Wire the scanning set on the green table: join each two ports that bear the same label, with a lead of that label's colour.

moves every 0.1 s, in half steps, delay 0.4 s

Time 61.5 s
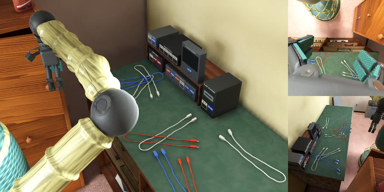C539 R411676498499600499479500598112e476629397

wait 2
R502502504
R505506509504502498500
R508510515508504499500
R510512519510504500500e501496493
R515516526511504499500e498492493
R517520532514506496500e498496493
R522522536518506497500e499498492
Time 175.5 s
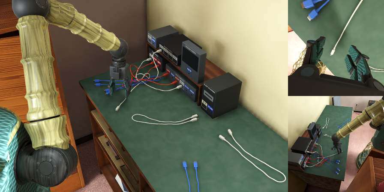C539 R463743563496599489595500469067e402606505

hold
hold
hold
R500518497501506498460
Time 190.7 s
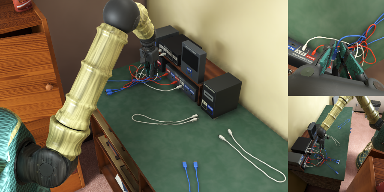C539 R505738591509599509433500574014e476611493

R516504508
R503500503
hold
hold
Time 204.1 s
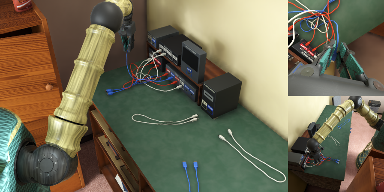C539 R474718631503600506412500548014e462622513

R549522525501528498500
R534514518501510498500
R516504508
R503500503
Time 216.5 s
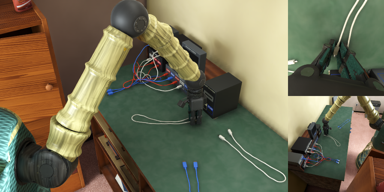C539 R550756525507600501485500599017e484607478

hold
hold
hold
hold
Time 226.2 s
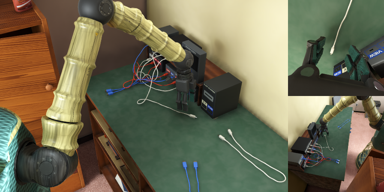C539 R542744540510599494551500586066e457607499

R504520498503500503460
R507538498503498505460
R506546499503498505460
R503540503502500504470
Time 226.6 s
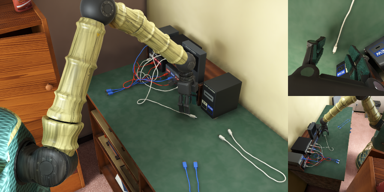C539 R543745538510599494552500586066e458607499

R499526502
R498516499502500501500
R498508499
hold
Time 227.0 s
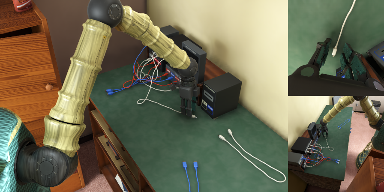C539 R545753537507600496551500586021e466611499

hold
R500502500498500499490
R500502500498500499490
R500502500500500500490
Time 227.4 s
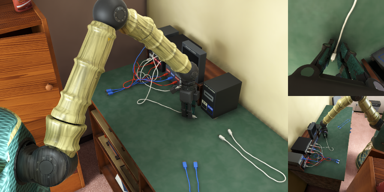C539 R545756537506600497551500586020e467612499

R498502499500500500489
hold
hold
hold
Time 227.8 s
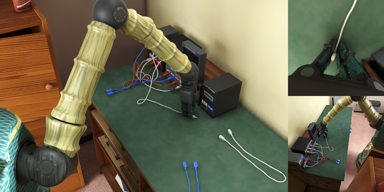C539 R545756538506600496551500586011e467612500

hold
R495478506
R488452514500496500500
R482420524500490500500
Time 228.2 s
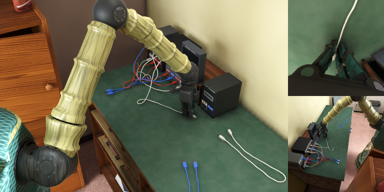C539 R545756538506600496551500586010e467612500

R476400532500486500500e457458470
R470396545500484500500
R464406556500482500500
R454422571500478500500
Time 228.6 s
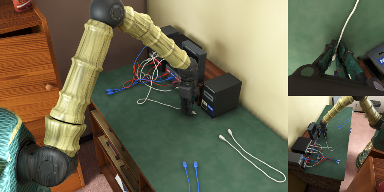C539 R543746541506600497548500588010e462608497

R445438582500476500500
R437450583500476500500
R431458580500476500500
R419466576500476500500
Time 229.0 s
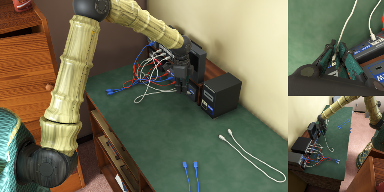C539 R535726553507600498535500594010e451601493

R412474572502474501500
R410482574502474501500
R412488575502474501500
R421496583500474500500
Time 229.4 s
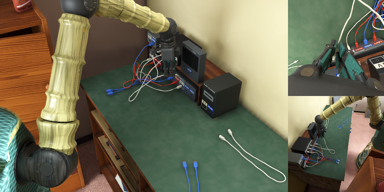C539 R522717569508600498519500598010e444600495

R429498592500474500500
R435500597502474501500
R439500598502474501500
R441500599502474501500
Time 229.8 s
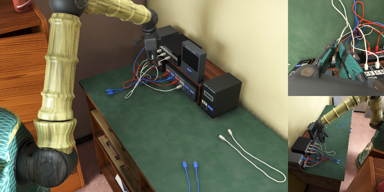C539 R502713586508600500499500600010e435600498

R440500601502474501500
R441500602502476501500
R445502600503478500500
R453504591503482500500
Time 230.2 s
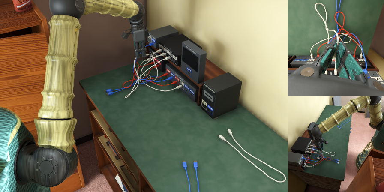C539 R486713610507600501476501597010e431609510

R469508581502486501500
R507514570502488501500
R544522563502492501500
R569526555503494500500
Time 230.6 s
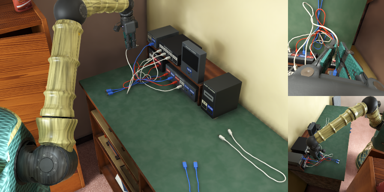C539 R475714630507600502462501592010e430618519

R577528545501494498500
R563520531501496498500
R543512520
R521502509
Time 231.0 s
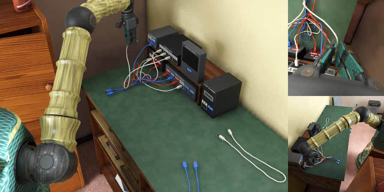C539 R478717645506600503454501589010e435633530

hold
hold
hold
hold
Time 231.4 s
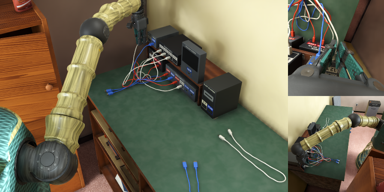C539 R490722652507600503452500588010e446648537

R503498503
R506498505
R508500506
R508500506
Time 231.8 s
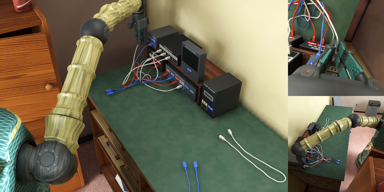C539 R490721652507600503452500588010e446648537

R507500504
R507498504
R509498505
R511498506
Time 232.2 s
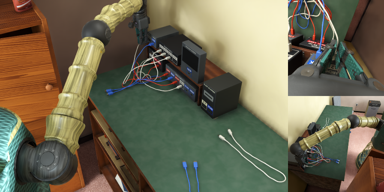C539 R491721653507600503452500588010e447650538

R513498506
R513498506
R513498506
R513498506
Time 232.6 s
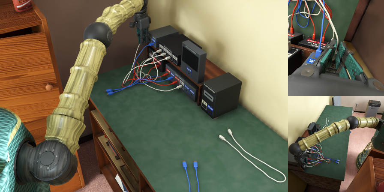C539 R492721654506600503452501588010e448653539

R500500500501500498500
R500498500
hold
R501498498
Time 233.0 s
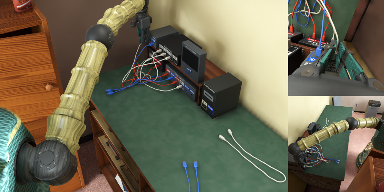C539 R493721654506600502452501588010e450656540

hold
hold
R501498498500500500512
hold
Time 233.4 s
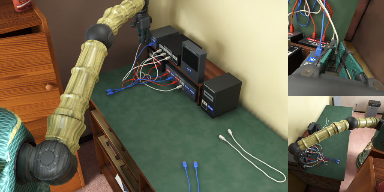C539 R493721654506600503452500588010e450655539

R501498498
hold
R493492496
R481474489
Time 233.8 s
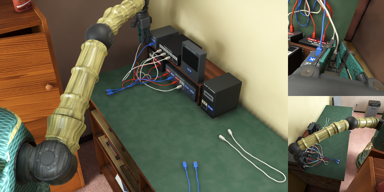C539 R494721654506600503451500587022e450655539

R463462479501490498505
R434464466501468498500
R419476454501448498524
R426490449501436498500
